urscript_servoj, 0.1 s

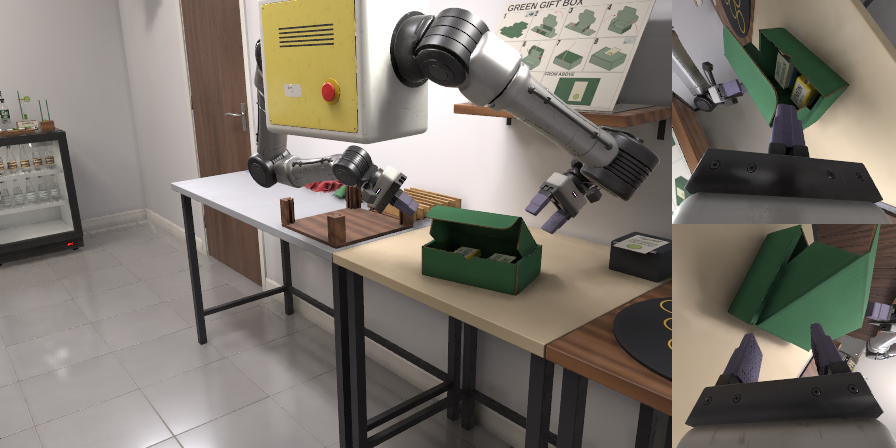R joints 44 37 -60 80 98 -103 -27, 434 -212 139, -64 35 -69, -63 28 72, 61. L joints 18 39 -87 140 -13 -56 117, 211 0 175, 43 -70 -57, -10 60 -80, 0. Torso joints 476. Base. Camera -805 -851 540, 64 71 -29, 73 -68 -4
servoj([0.7667, 0.6490, -1.0531, 1.4009, 1.7075, -1.7921, -0.4698]) # right
rq_move(88) # right
servoj([0.3064, 0.6805, -1.5177, 2.4507, -0.2239, -0.9817, 2.0427]) # left
rq_move(255) # left
set_torso([0.476])
set_base([0.000, 0.000, 0.0000])

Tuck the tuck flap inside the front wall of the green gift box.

servoj([0.8933, 0.5337, -1.2505, 1.3542, 1.6820, -1.8102, -0.5726]) # right
rq_move(11) # right
servoj([0.2041, 0.5938, -1.5237, 2.4504, -0.4089, -1.1124, 2.0375]) # left
rq_move(254) # left
set_base([0.000, 0.000, -0.0002])
